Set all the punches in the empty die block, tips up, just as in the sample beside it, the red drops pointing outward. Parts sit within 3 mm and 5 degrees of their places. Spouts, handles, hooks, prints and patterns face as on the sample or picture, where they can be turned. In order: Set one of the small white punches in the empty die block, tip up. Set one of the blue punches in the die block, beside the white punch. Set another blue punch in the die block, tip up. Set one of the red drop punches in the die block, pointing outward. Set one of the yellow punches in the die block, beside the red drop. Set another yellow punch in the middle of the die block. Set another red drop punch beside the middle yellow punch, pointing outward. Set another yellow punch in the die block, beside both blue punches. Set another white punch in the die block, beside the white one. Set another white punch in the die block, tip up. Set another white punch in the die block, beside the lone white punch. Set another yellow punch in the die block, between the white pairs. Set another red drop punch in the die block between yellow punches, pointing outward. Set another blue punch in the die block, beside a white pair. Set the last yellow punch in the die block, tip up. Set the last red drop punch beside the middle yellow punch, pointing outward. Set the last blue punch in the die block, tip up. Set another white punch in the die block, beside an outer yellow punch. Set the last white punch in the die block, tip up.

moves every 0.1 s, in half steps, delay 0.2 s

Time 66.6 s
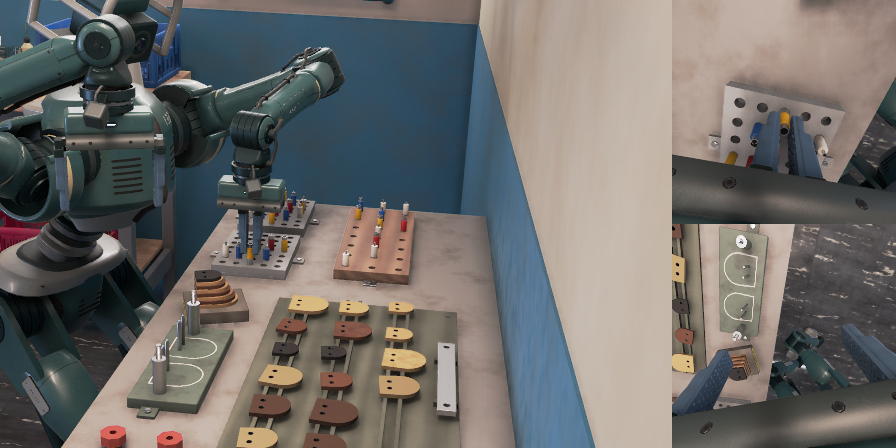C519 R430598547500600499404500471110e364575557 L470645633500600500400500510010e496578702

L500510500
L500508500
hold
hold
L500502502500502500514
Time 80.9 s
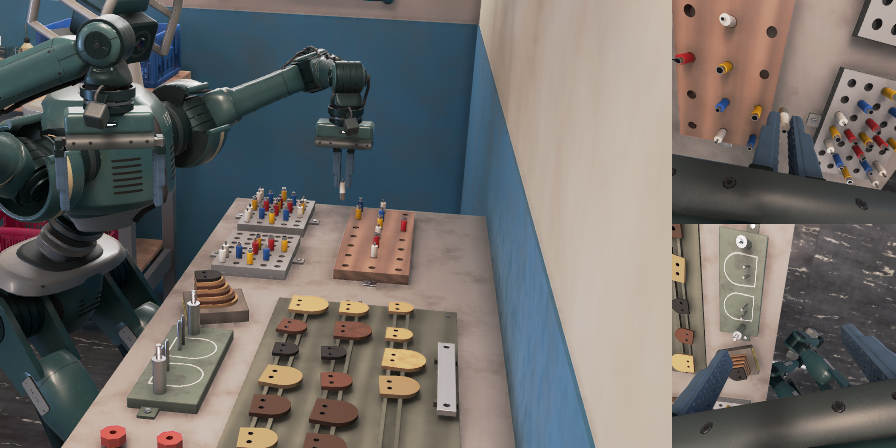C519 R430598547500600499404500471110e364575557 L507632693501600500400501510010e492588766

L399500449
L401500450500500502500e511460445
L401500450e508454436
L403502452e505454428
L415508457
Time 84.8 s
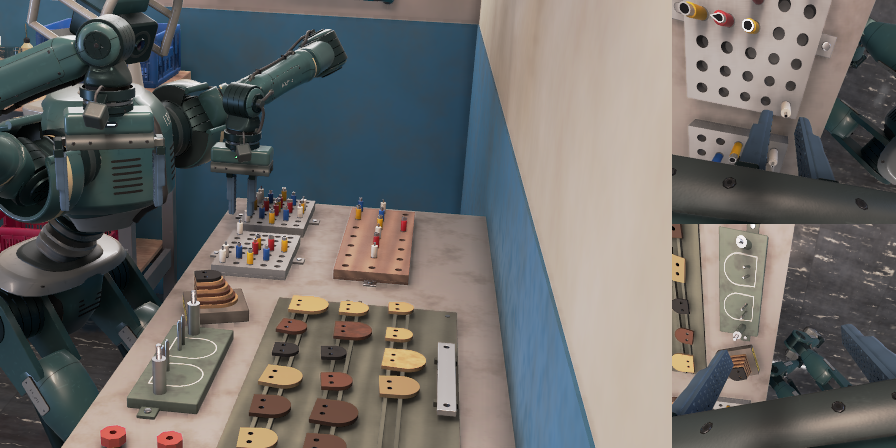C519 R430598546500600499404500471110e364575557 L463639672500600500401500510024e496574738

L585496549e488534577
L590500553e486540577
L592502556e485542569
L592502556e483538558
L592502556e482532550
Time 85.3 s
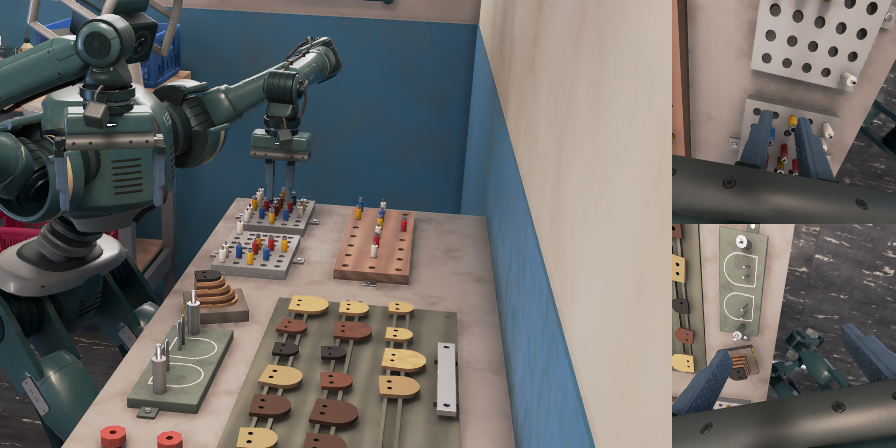C519 R430598547500600499404500471110e364575557 L482636683500600500400500510024e494582757

L594502554
L594502554
L594502556500500498500
L594500556
L588502551
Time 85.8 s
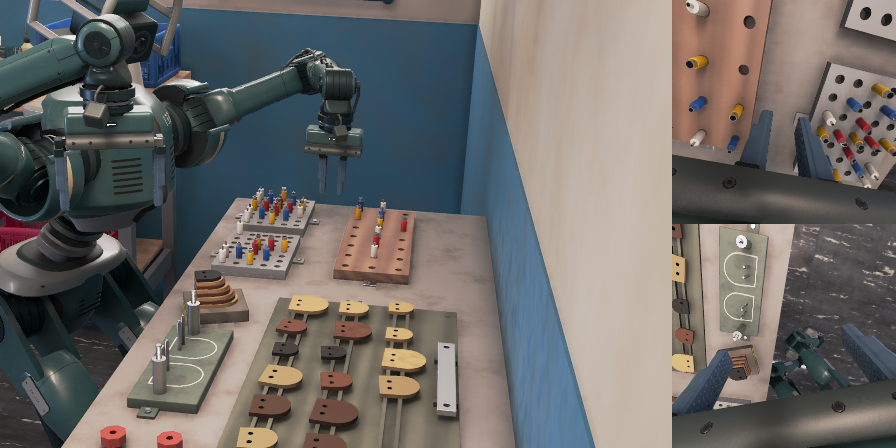C519 R430598547500600499404500471110e364575557 L507636698499600500400499510024e490591770

L579506546
L562510536e500500500
L541512523
L523510511
L510506503
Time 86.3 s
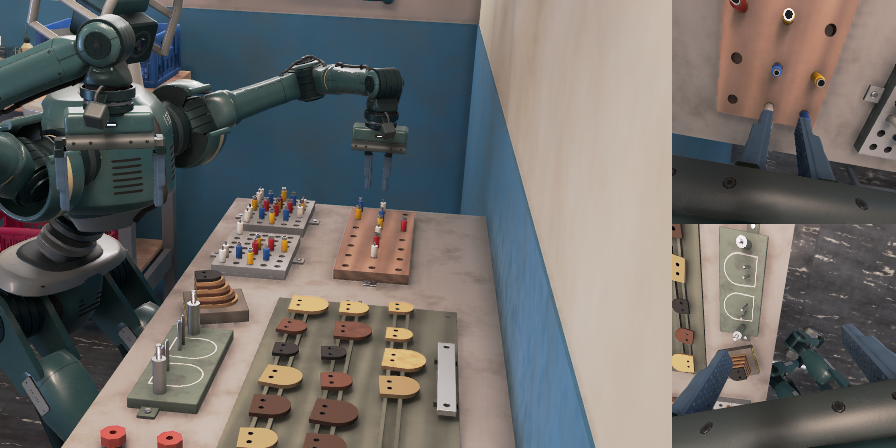C519 R430598547500600499404500471110e364575557 L529638711499600500400499510024e489595773

hold
hold
L500516500
L500532500
L500538500
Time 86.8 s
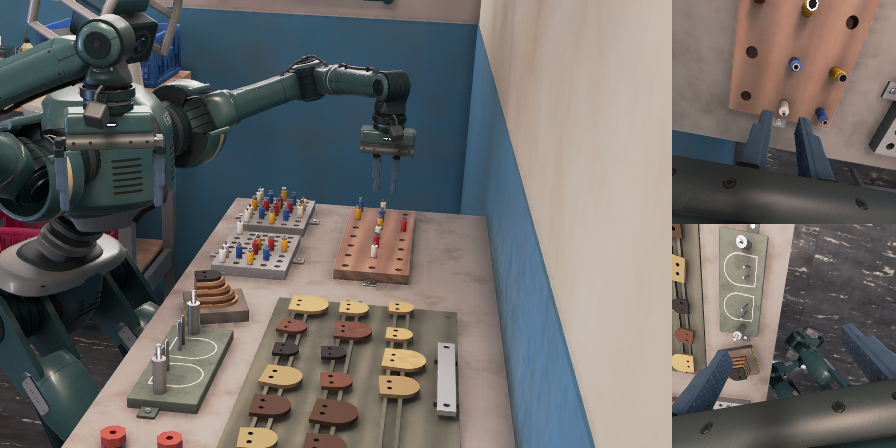C519 R430598547500600499404500471110e364575557 L532639712500600500400500510024e489595773

L500532500
L498522500
L498510500
L500504500
hold
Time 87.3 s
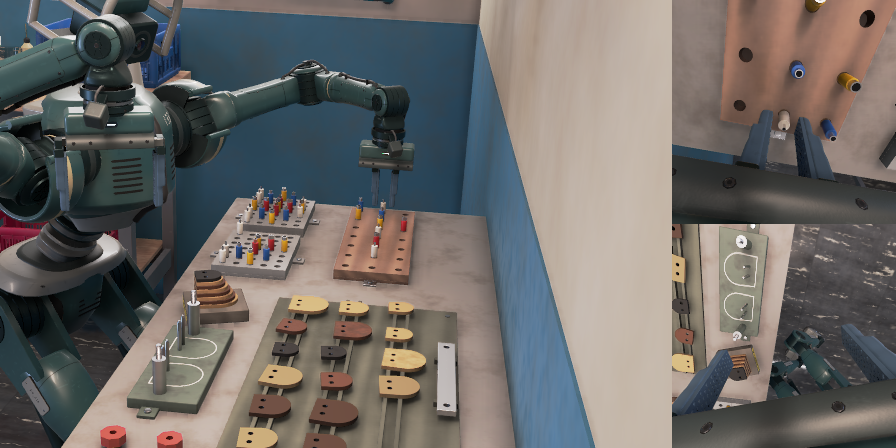C519 R430598547500600499404500471110e364575557 L532647712500600500400500510024e489597773

hold
L500500500500500500483
hold
hold
hold
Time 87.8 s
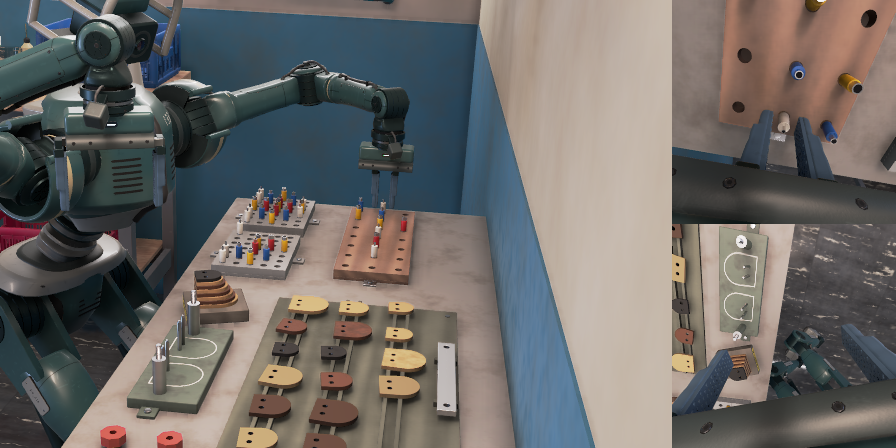C519 R430598547500600499404500471110e364575557 L532647712500600500400500510019e489598773

hold
hold
L500496500
L500484500
L500468500
L495452495
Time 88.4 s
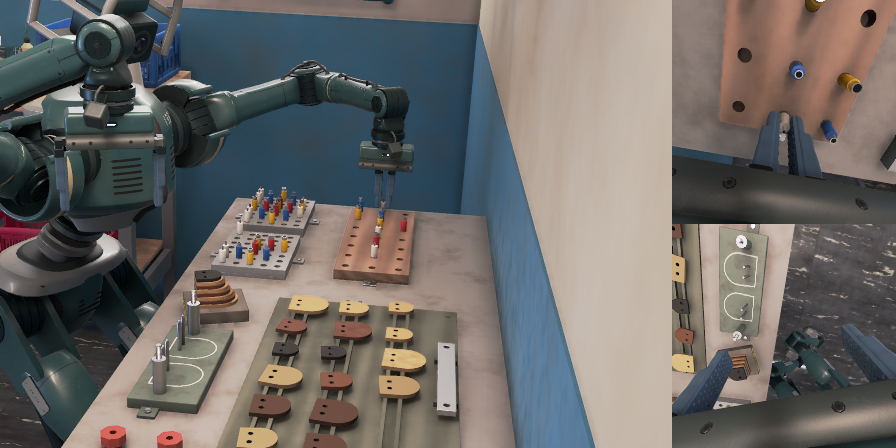C519 R430598547500600499404500471110e364575557 L532647712500600500400500510010e489598773

L485444490
L470446478
L452458468e499476492
L433478453
L420492446
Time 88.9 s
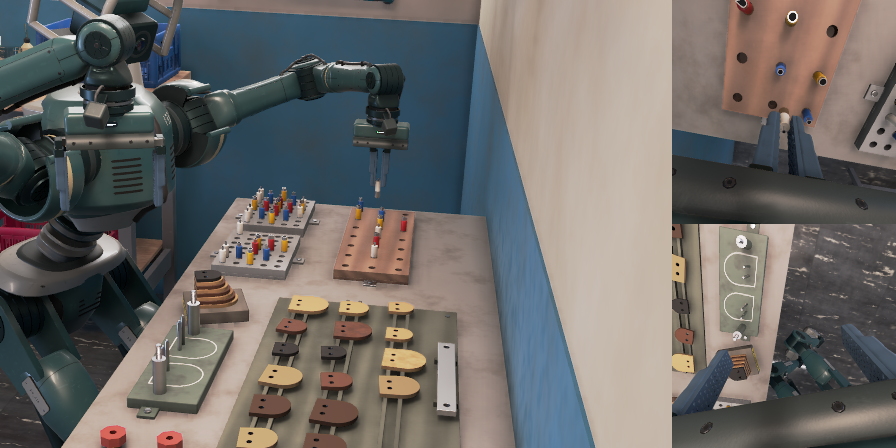C519 R430598547500600499404500471110e364575557 L527634709500600500400500510010e489594772

L416500443
L415500441
L413502441e512472469
L415502441e513466461
L414500443e514466453
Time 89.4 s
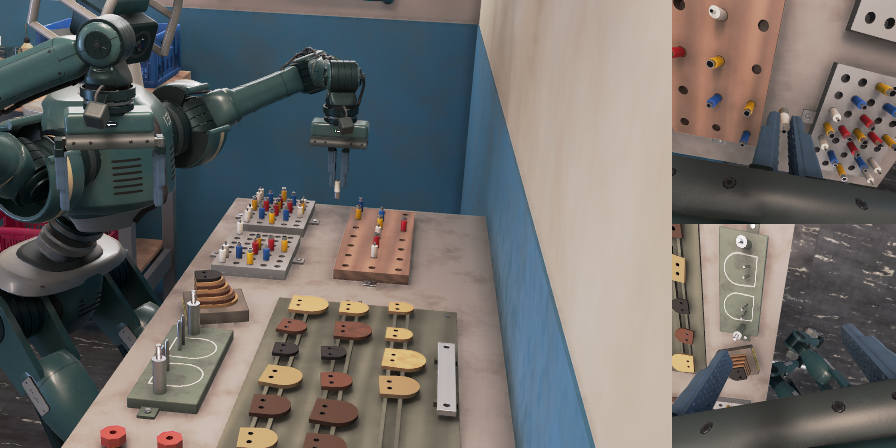C519 R430598547500600499404500471110e364575557 L505632694501600500400501510010e491589768

L414500443500500502500e515466445
L415500441e516464437
L417500441e513462431
L417500441e507460424
L416502443e502460418
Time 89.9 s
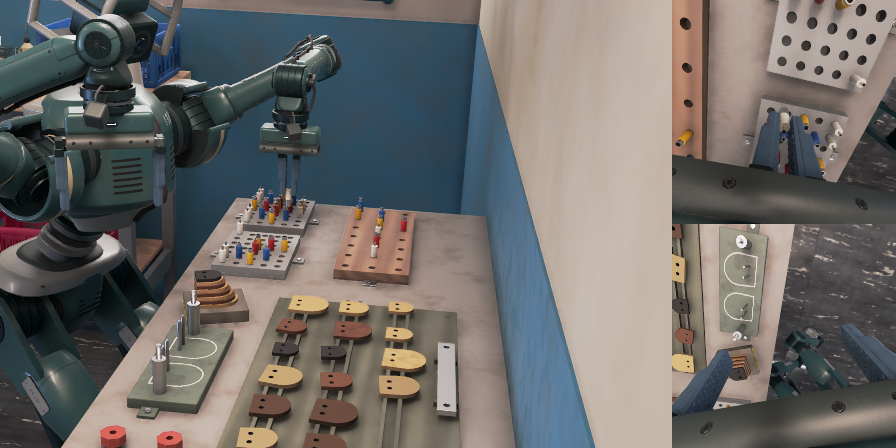C519 R430598547500600499404500471110e364575557 L482632679501600500400501510010e494580754

L428506449
L444514461
L463532473
L478544485
L491542495
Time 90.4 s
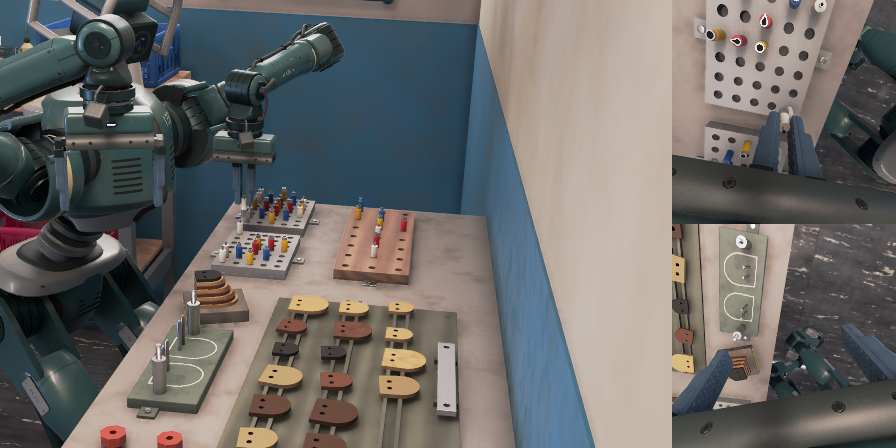C519 R430598546500600499404500471110e364575557 L462636666500600500400500510010e495571732

L498532500
L500518500
hold
hold
hold
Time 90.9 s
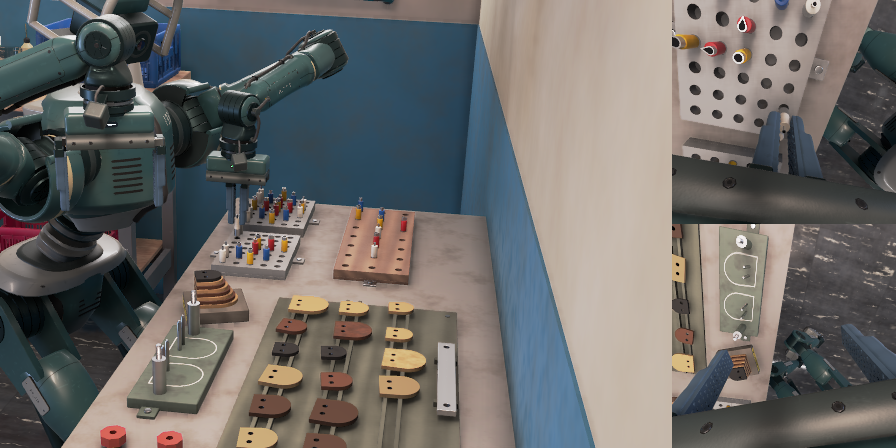C519 R430598547500600499404500471110e364575557 L461643665500600500400500510010e497573729

L502500498
hold
L500504498
L500508498
L500510500
L500508500
L500508500
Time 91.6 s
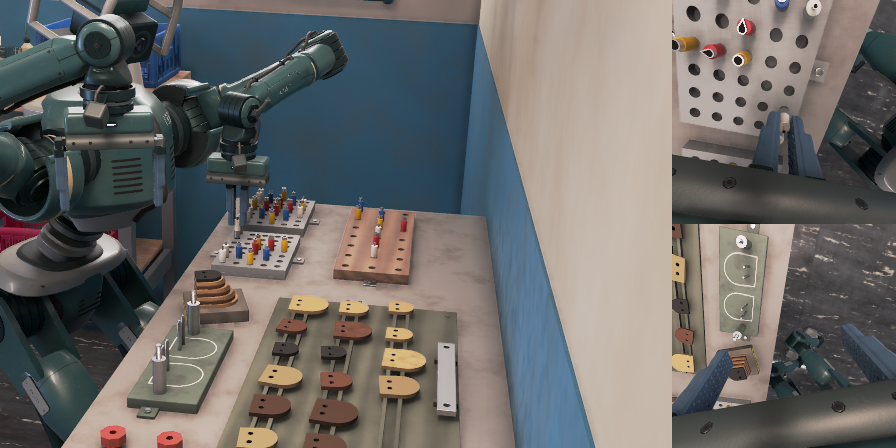C519 R430598547500600499404500471110e364575557 L461644665500600500400500510010e497574728

L500510500e499498496
L500510500
L500508500
L500506500
L500504500
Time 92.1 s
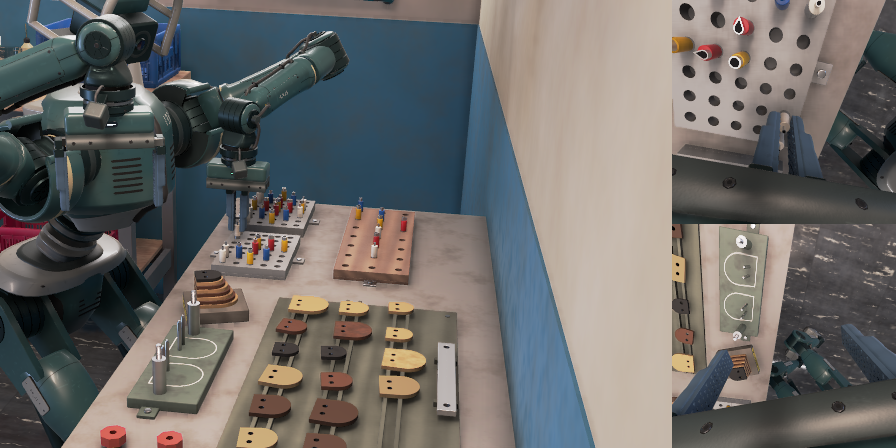C519 R430598547500600499404500471110e364575557 L461647665500600500400500510010e497574728

hold
hold
L500500500500500500514
hold
hold
hold
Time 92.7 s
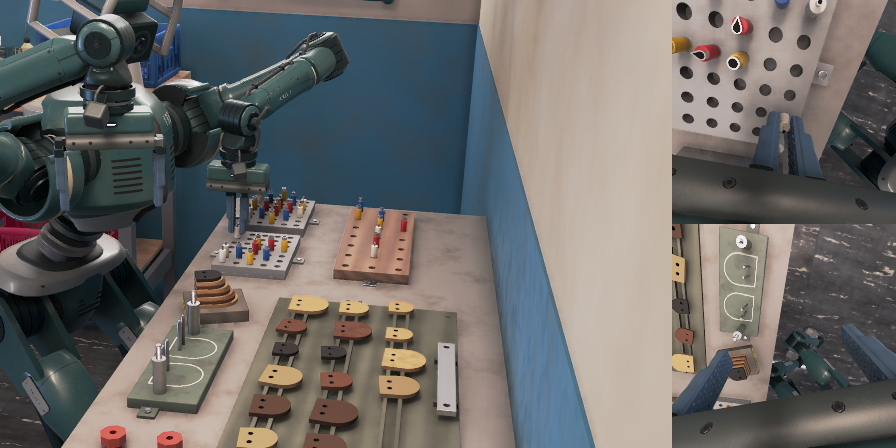C519 R430598547500600499404500471110e364575557 L461647665500600500401500510012e498574727

L500490500
L500470500
L506456501500496500500
L516452504500490500500
L533462510500482500500
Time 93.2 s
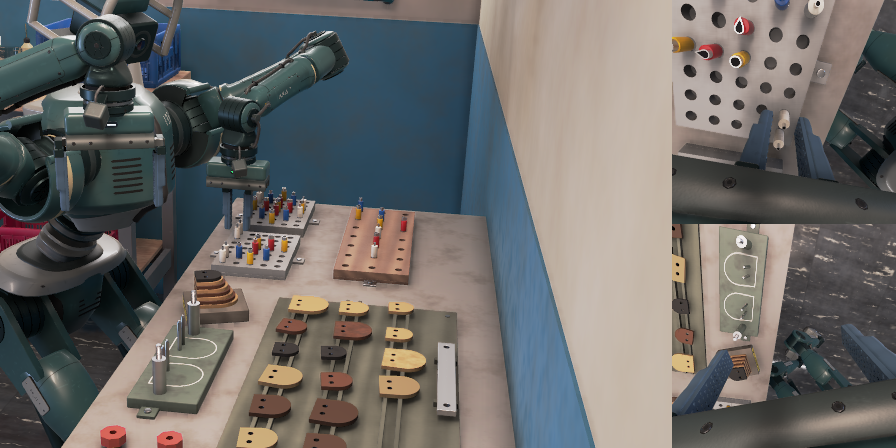C519 R430598546500600499404500471110e364575557 L461645665500600500400500510024e497573728

L558476519502474500500
L581490526502472500500e497514558
L595498532500472500500e496520562
L601500535500472498500
L604500535500470498500
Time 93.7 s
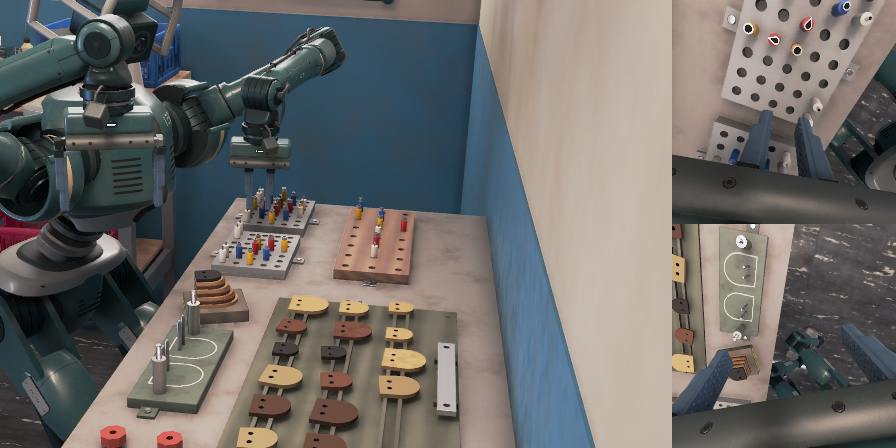C519 R430598546500600499404500471110e364575557 L476636669499600500401499489024e496575743

L607502533500470498500
L607502533500472498500
L605500533500472498500e497514522
L604500535500472500500e498510514
L599502532500472498500
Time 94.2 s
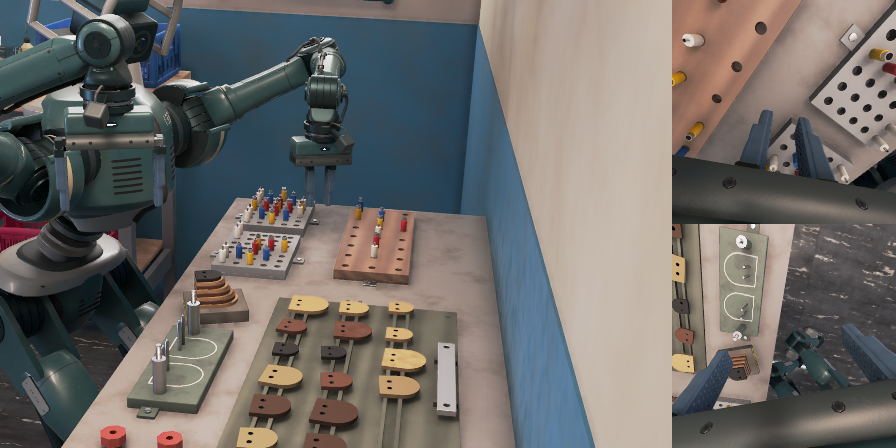C519 R430598547500600499404500471110e364575557 L502636678500600500406500465024e496581752

L589508529500472498500
L568510522502474498500
L547512514502478498500
L526510505500486498500
hold
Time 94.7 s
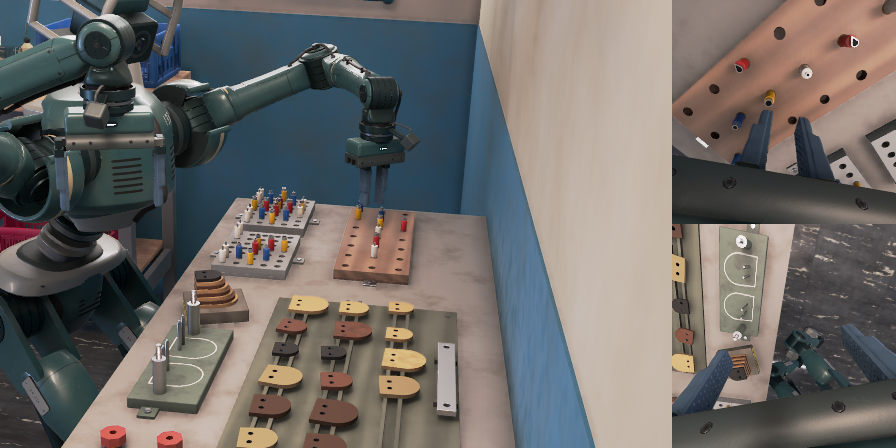C519 R430598547500600499404500471110e364575557 L526637686500600500419500442024e496584754

hold
L498500500500500500500
hold
L500510500
L498524502
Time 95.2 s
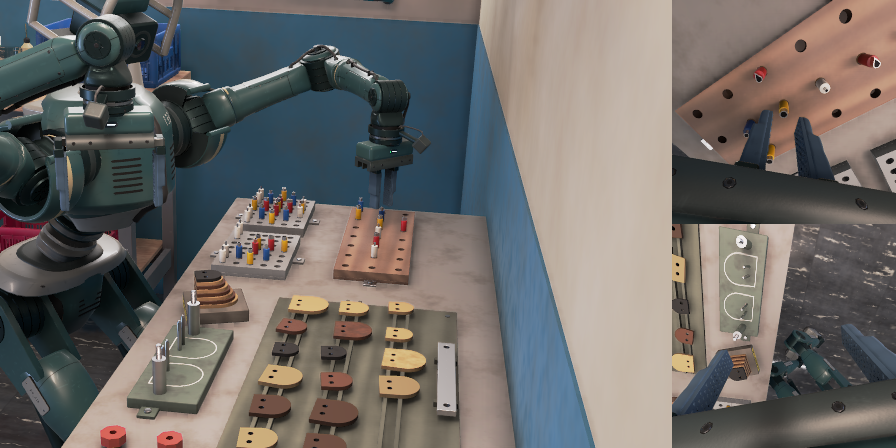C519 R430598547500600499404500471110e364575557 L530639686500600500423500437024e497585754

L498534502
L500536500
L500528500
L500518500e500500500
L500508500
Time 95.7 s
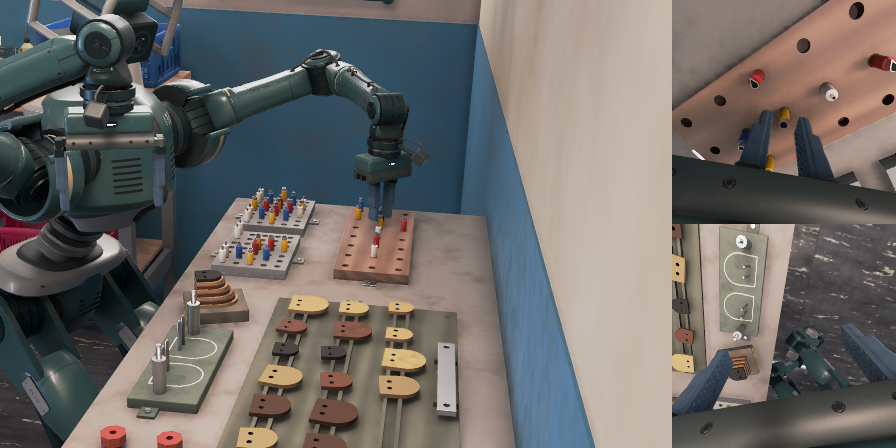C519 R430598547500600499404500471110e364575557 L529646687500600500423500437024e498587754

hold
hold
L500500500500500500483
hold
hold
hold
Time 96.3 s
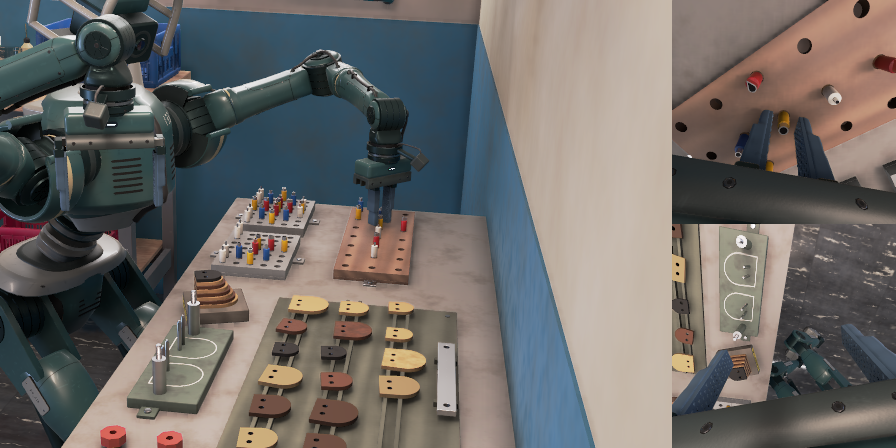C519 R430598547500600499404500471110e364575557 L529647687500600500423500437015e498587754

hold
hold
L500492500
L500476500
L496458498
L491446495
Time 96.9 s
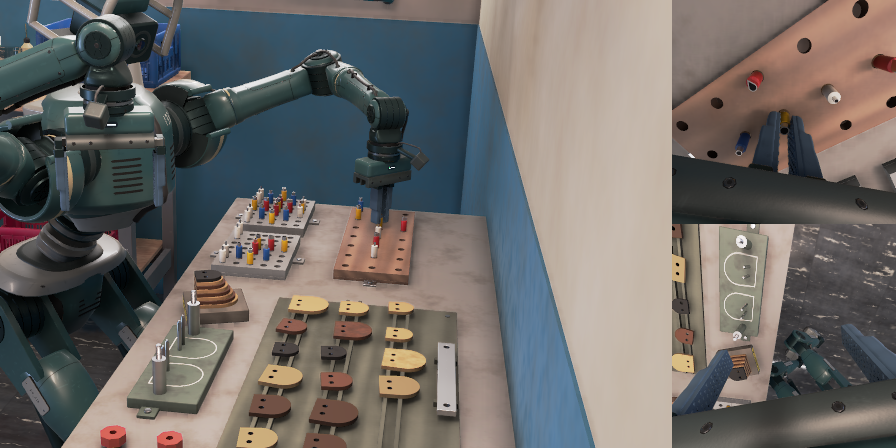C519 R430598547500600499404500471110e364575557 L529646687500600500423500437010e498587754

L475444487
L456452478
L433468468e493474489
L417486457e494472483
L405498452e497474477
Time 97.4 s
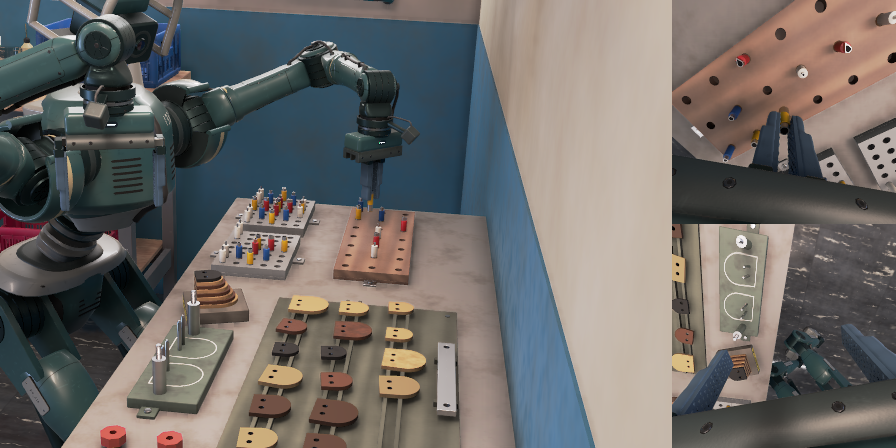C519 R430598547500600499404500471110e364575557 L522633683500600500423500437010e496583753

L403500452
L403500452
L403500452
L403500452e496470447
L403500452e493466441
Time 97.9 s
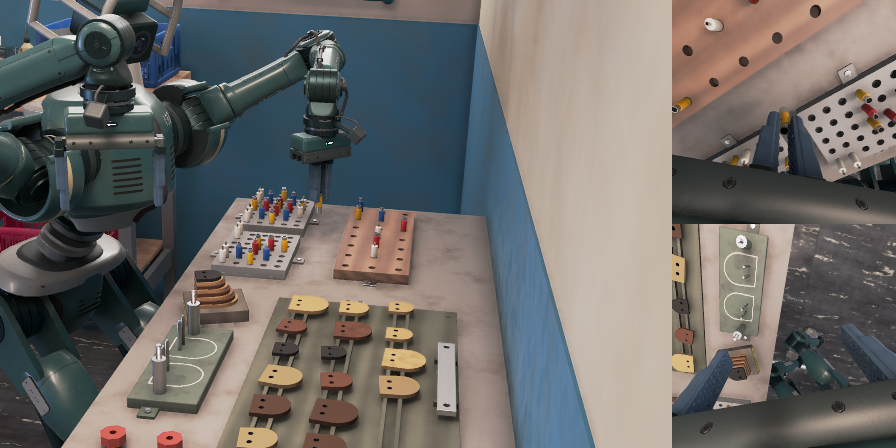C519 R430598547500600499404500471110e364575557 L496632671501600500422501437010e495576746

L403500450500500502500e492466435
L405500450e488468430
L413504455
L426510465
L447522473
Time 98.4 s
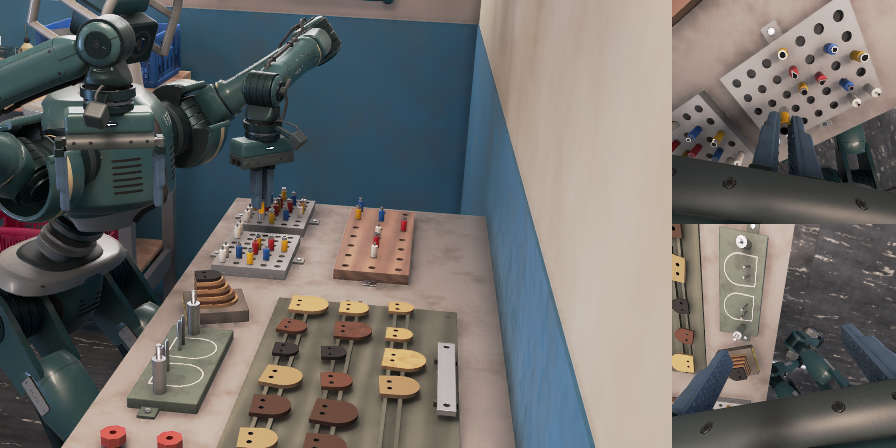C519 R430598547500600499404500471110e364575557 L470632658500600500422501437010e493567730

L468540484
L485546492
L494538497
L500524500
hold
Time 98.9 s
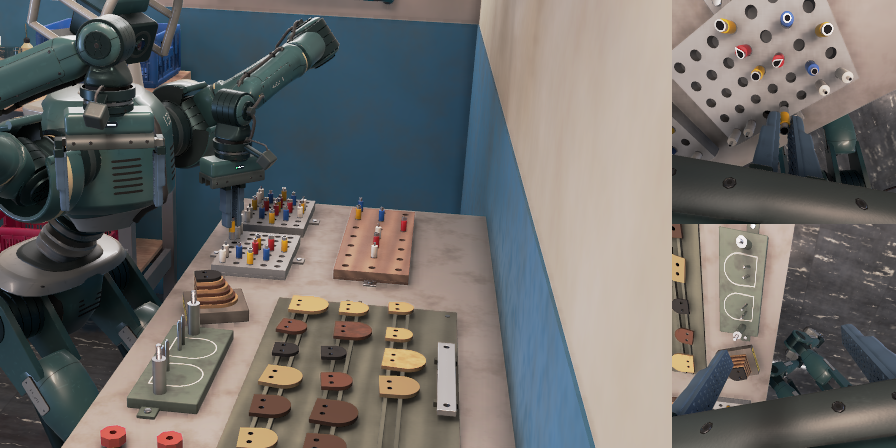C519 R430598546500600499404500471110e364575557 L459641652500600500422500437010e492566717

hold
hold
L500502500
L500504502e496494500
L500506502
L500508500
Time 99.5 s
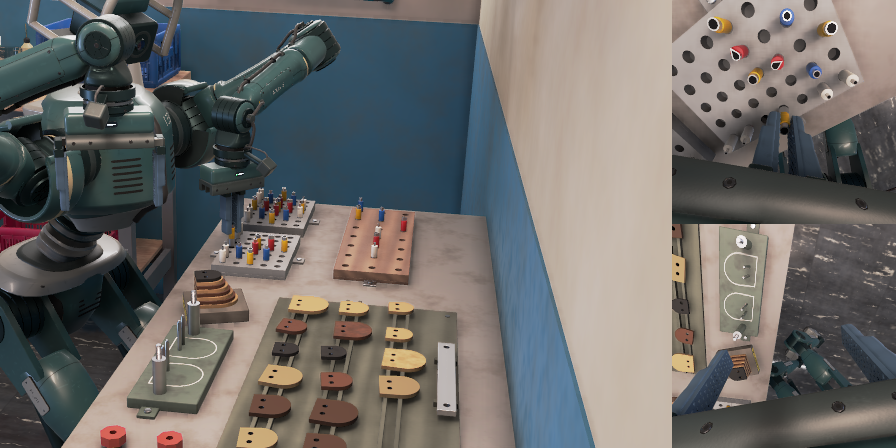C519 R430598547500600499404500471110e364575557 L460643652500600500422500437010e493567716

L500510500
L500508500
L500508500
L500508500
L500508500
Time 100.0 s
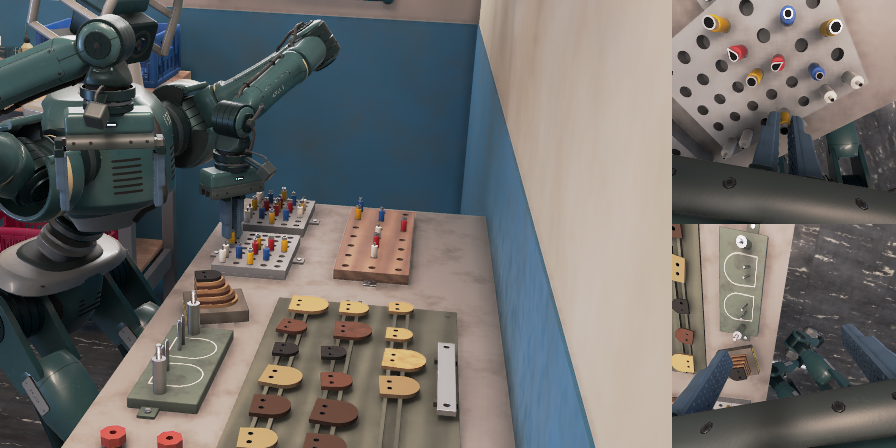C519 R430598547500600499404500471110e364575557 L460645653500600500422500437010e492567716

L500510500
hold
L500502500
L500502500
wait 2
L500502500500500500514
hold
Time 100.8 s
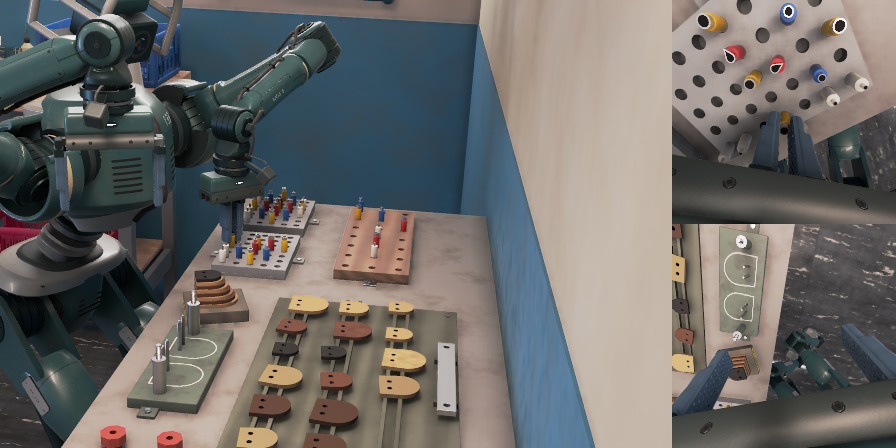C519 R430598547500600499404500471110e364575557 L460647653500600500422500437010e493568715

hold
hold
L500488500
L500470500
L506456501500496500500
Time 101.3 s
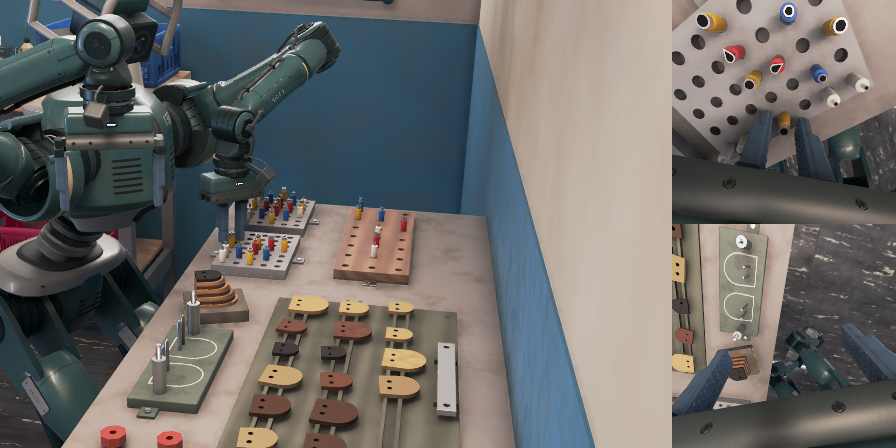C519 R430598547500600499404500471110e364575557 L460647653500600500422500437024e493568715

L514452502500488500500
L534462504500480500500
L558476507500476500500e500498534
L579490510502472500500e506506537
L593496512500472500500e509514537
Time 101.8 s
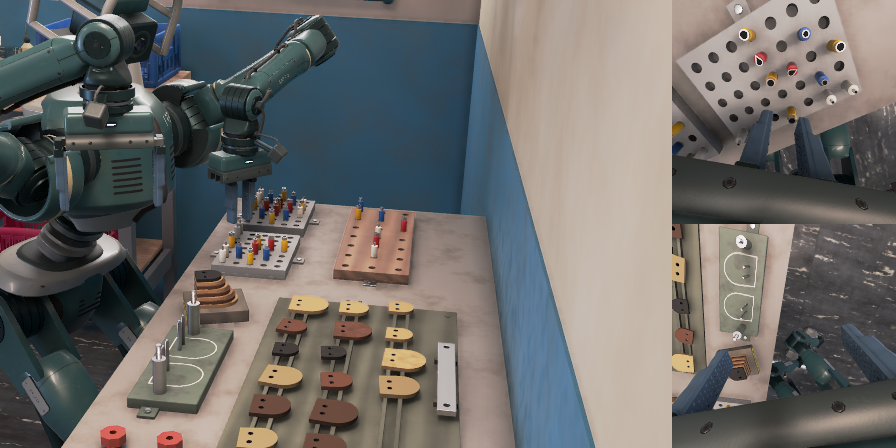C519 R430598546500600499404500471110e364575557 L465637653500600500429500429024e492566720

L601500513500472500500
L603502515500472498500
L605502515500470498500
L603500513500470498500
L603500513500472498500e507512507
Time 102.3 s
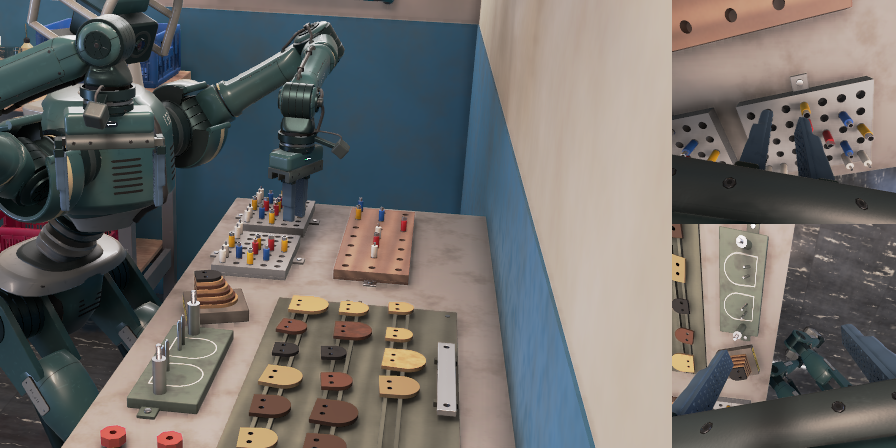C519 R430598547500600499404500471110e364575557 L491636656500600500451500413024e495569730

L603500513500472498500e506510501
L597502512500472498500e509514495
L587506511500472500500e509516491
L567510508500474500500
L544512505500478498500
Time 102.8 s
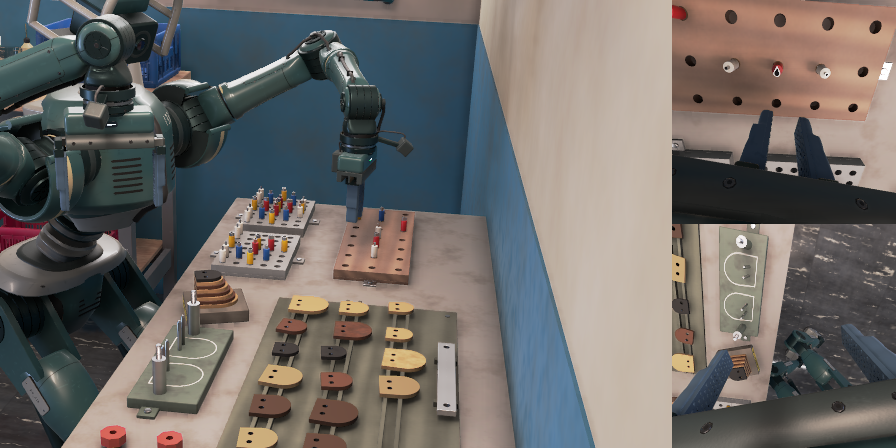C519 R430598547500600499404500471110e364575557 L518636660500600500476500403024e497574731

L524510503500486498500
hold
hold
hold
hold
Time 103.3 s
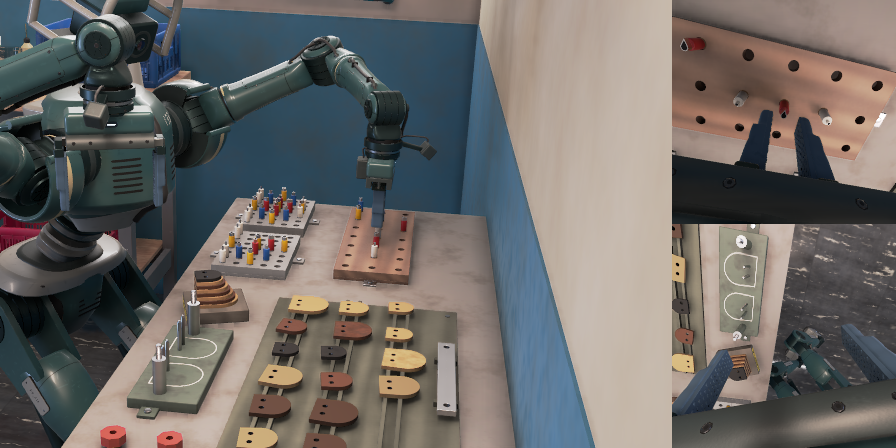C519 R430598547500600499404500471110e364575557 L527639661500600500490500401024e499577730

L500516500
L500532500
L500538500
L500532500
L498522500
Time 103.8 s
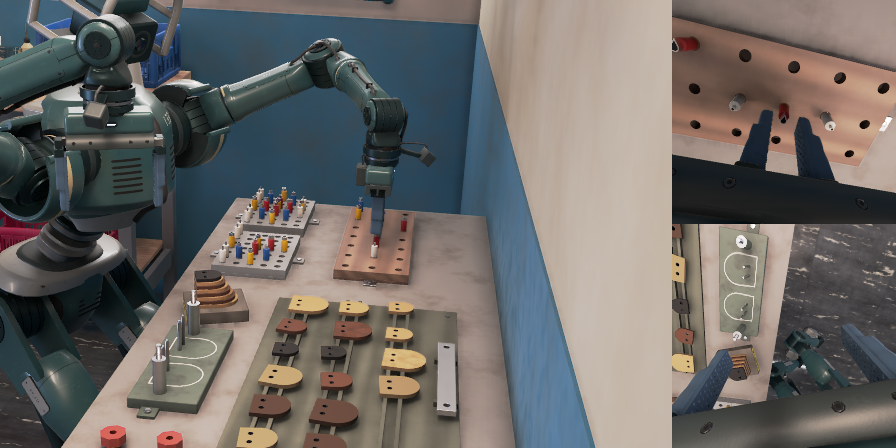C519 R430598547500600499404500471110e364575557 L527643661500600500489500401024e499578730

L500512500
L500504500
hold
L500500500500500500483
hold
L500500500
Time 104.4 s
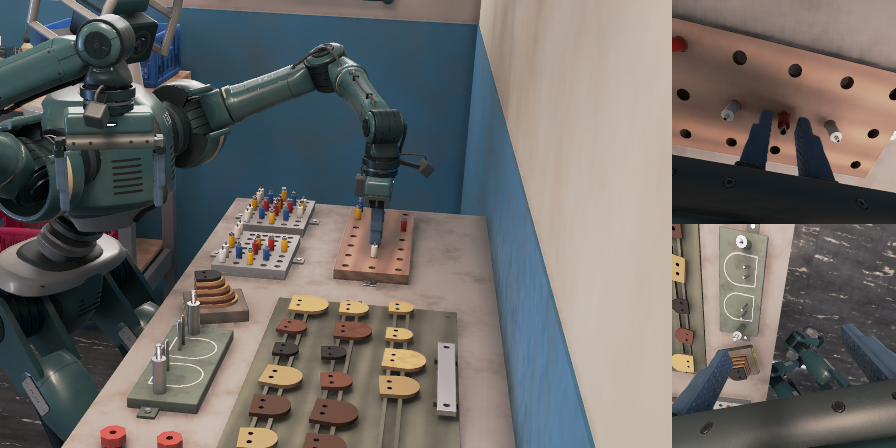C519 R430598547500600499404500471110e364575557 L527647661500600500490500401024e500580730

hold
hold
hold
L500496500
L500484500
L500468500e492482499
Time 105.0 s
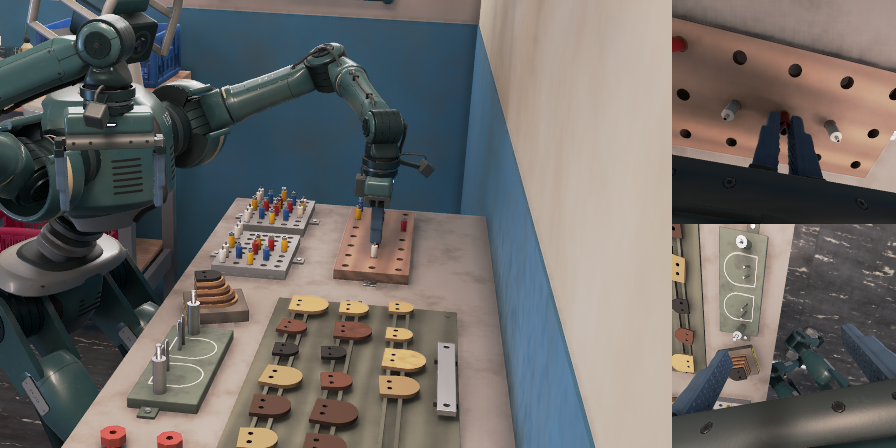C519 R430598547500600499404500471110e364575557 L527647661500600500490500401010e500580730

L498452500500508500500e490478499
L496442498500518500500e490478501
L490448497500528500500e492484501
L484458498500536500500e494488503
L478478497500538500500e496494503
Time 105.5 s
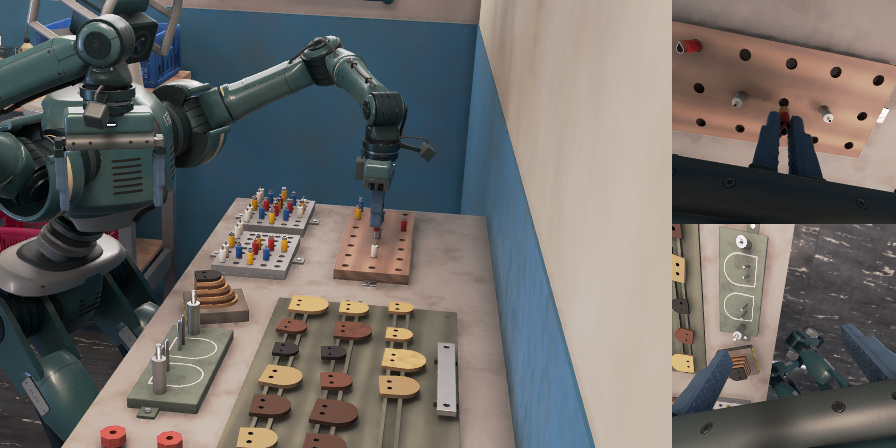C519 R430598547500600499404500471110e364575557 L526638661500600500483500401010e499576730

L476492495500536500500e498498504
L474500495500536500500e500500504
L474502497500538500500
L472502497500538500500
L472500497500538502500
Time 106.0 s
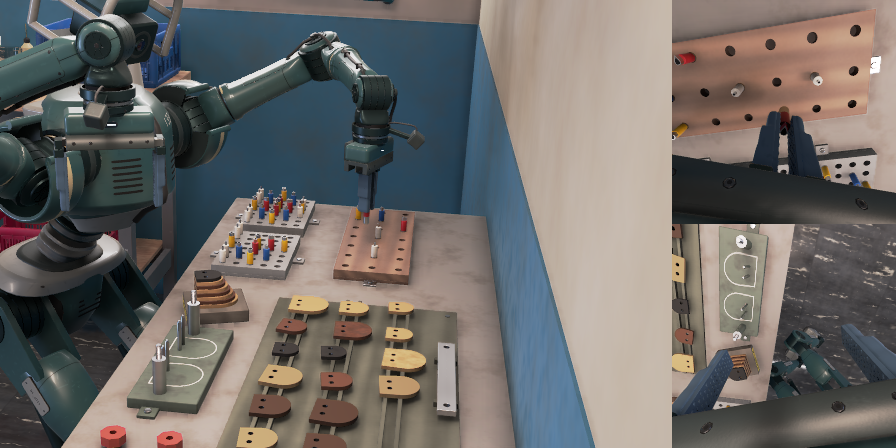C519 R430598546500600499404500471110e364575557 L521632660500600500451500413010e498574731

L472500497500536502500
L472500495500536500500
L472500495500536500500e498496500
L472500495500538500500
L474500497500538500500
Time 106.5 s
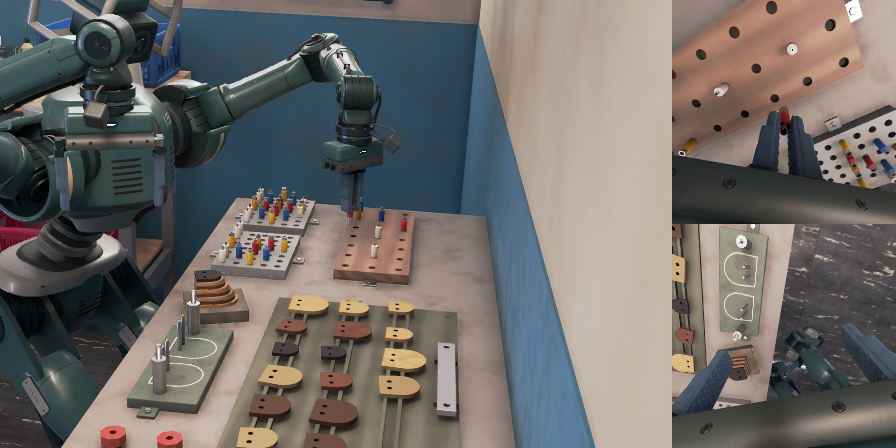C519 R430598547500600499404500471110e364575557 L513632659500600500424500435010e498576732

L474500497500538500500
L472500497500536502500
L472500495500536502500
L472502495500538500500e500498498
L472500497500538500500e498496498
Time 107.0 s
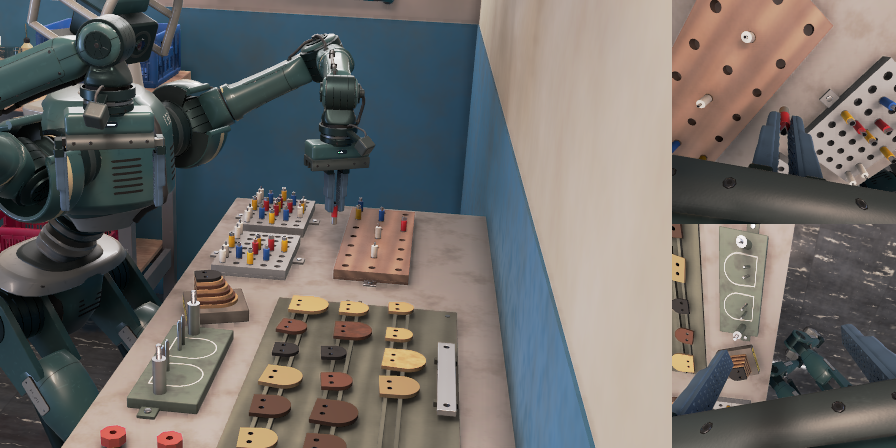C519 R430598547500600499404500471110e364575557 L506632658500600500406500466010e498576732

L472500497500536500500e500500498
L474500495500536500500e500502496
L472500495500538502500e500502496
L472500497500536502500
L472500497500536500500
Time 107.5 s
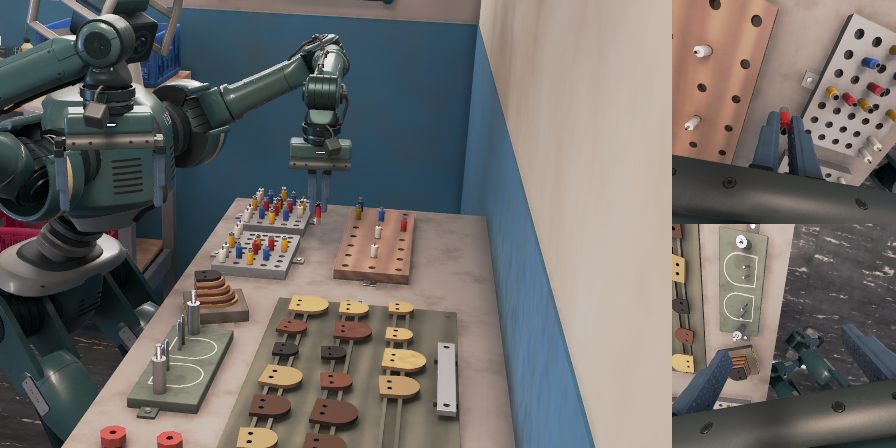C519 R430598547500600499404500471110e364575557 L498632657500600500400500500010e498576731

L474500495500538500500
L474500497500538500500
L472500497500536500500
L472500497500536500500
L474500495500538502500e501498492
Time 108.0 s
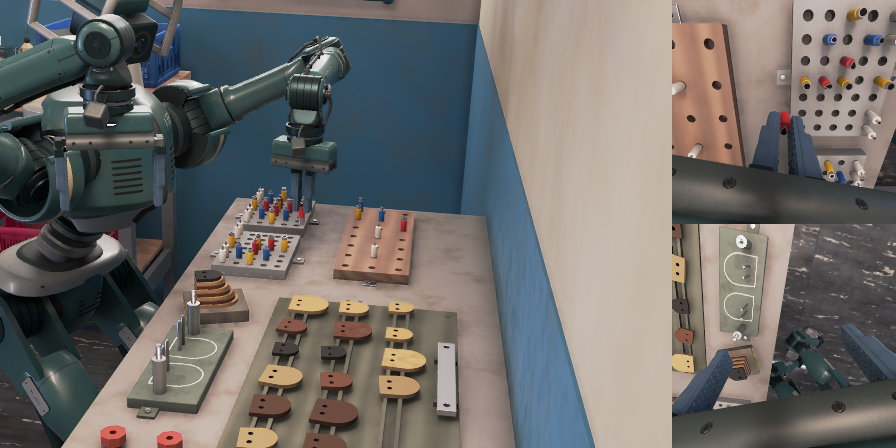C519 R430598546500600499404500471110e364575557 L491632656500600500406500535010e499577730

L474500495500538502500
L472500497500536500500
L472500497500536500500
L472500495500538500500
L474500495500538500500
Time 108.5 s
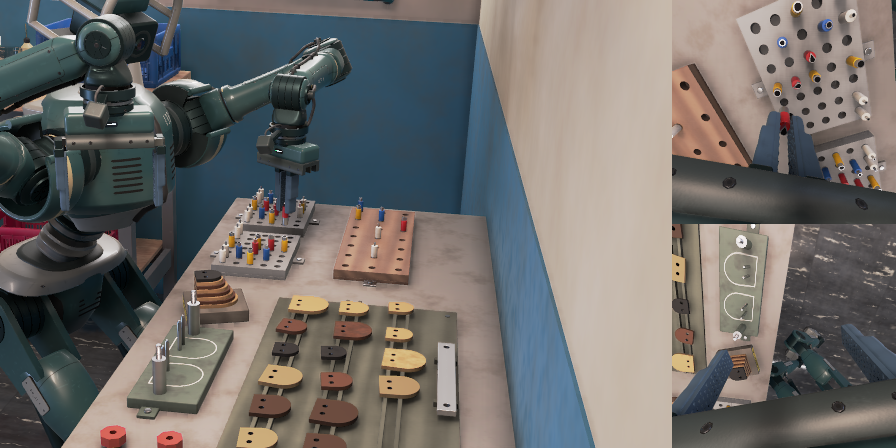C519 R430598547500600499404500471110e364575557 L484632655500600500424500565010e499577728

L474500497498536500500e499498492
L472500497498536502500e499498492
L472500495500536502500e499500488
L474500495500538500500
L474500497500538500500
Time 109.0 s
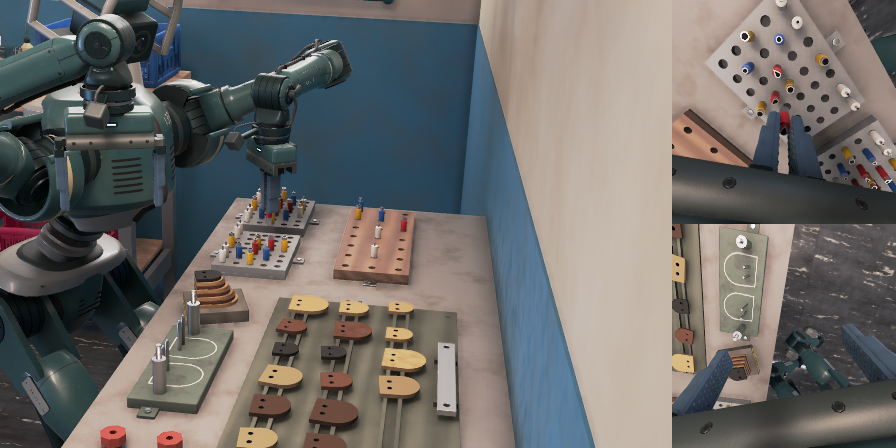C519 R430598547500600499404500471110e364575557 L476632654500600500451500587010e499578725

L472500497500538500500
L472502497500536500500
L476506495500536500500
L482516498500536500500
L488532499500530502500e507516491
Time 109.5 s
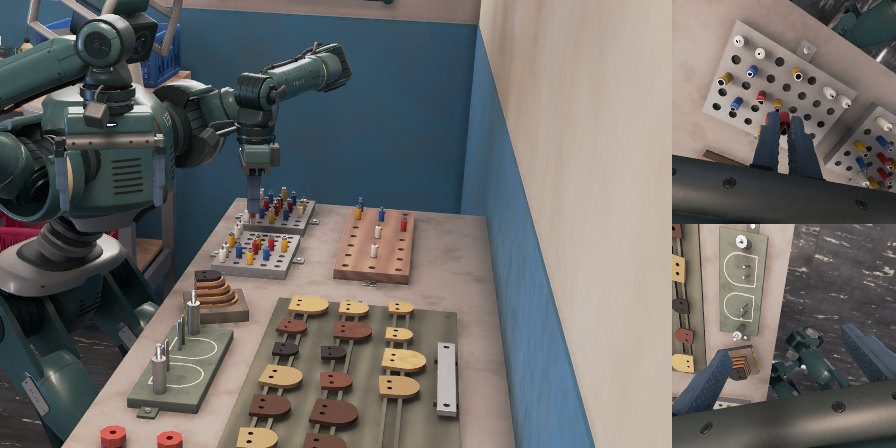C519 R430598546500600499404500471110e364575557 L469632652500600500485500599010e500579721

L494544499500524502500e507520493
L498542500500514500500
L500532500
L500516500
hold
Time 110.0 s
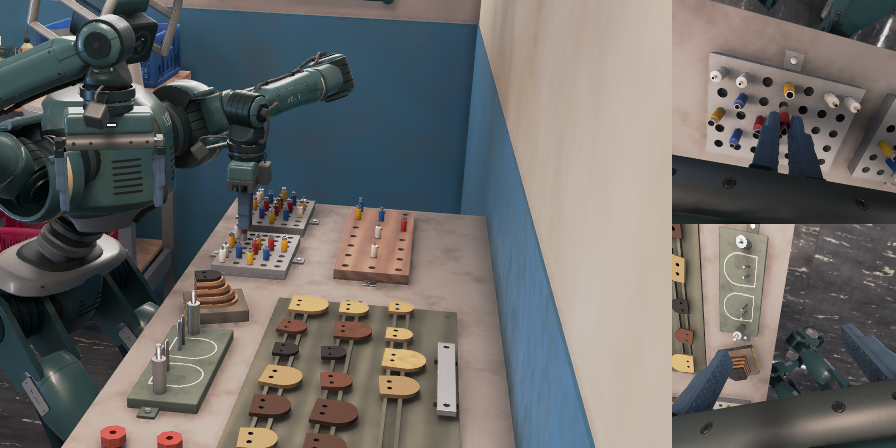C519 R430598546500600499404500471110e364575557 L466641652500600500510500600010e501583718

hold
hold
L500502500
L502504500
L502506502
L500506502
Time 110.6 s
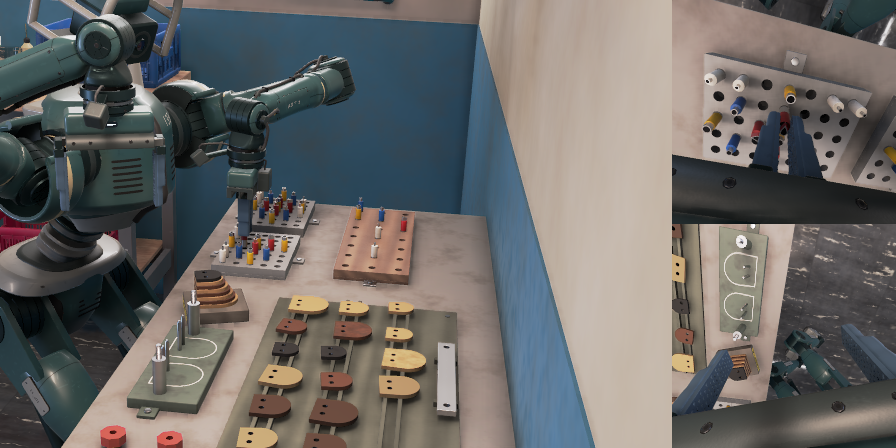C519 R430598547500600499404500471110e364575557 L466644652500600500510500600010e502585717

L500508500
L500508500
L500510500
L500508500
L500508500
